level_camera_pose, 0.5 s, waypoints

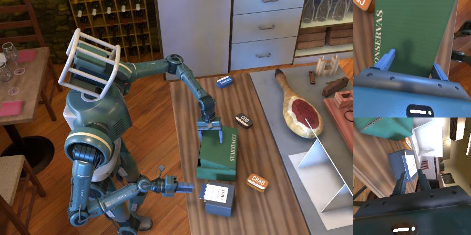R -31 1425 929, 97 25 3, 25 -97 -6, 30. L 80 1411 1194, 9 96 -27, -98 14 16, 85. Base. Camera 2381, -5 72 69, 100 7 0
R492856482597525503525403494030 L520853549509596473402514516085 B500500500

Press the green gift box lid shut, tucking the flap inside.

R502864483597525503525404494030 L518858549491597476401495516105
